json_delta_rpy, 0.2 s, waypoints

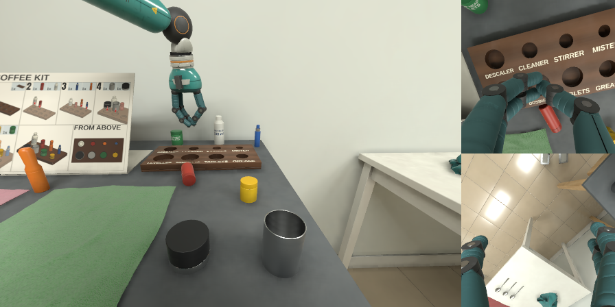R 394 -196 1211, 0 0 -100, 0 100 0, 126, tips 0 -75 146, 12 74 147, -12 74 147. L 467 539 979, 15 11 -98, 53 -85 -2, 0, tips 0 6 144, 12 -3 146, -12 -4 145. Base. Head 46 21. Camera 173 67 1079, 65 67 -35, 72 -70 0

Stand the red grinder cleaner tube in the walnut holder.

{"right": {"position": {"x": -0.1, "y": 0.1, "z": 0.1}}, "left": {"position": {"x": -3.2, "y": -5.1, "z": -1.3}, "rotation": {"roll": 1.4, "pitch": 0.5, "yaw": -6.4}, "grip": 0.01, "thumb": {"thumb_x": 0.0, "thumb_y": 4.6, "thumb_z": 0.5}, "index": {"index_x": 0.0, "index_y": -6.6, "index_z": 0.0}, "middle": {"middle_x": 0.0, "middle_y": -6.0, "middle_z": 1.0}}}
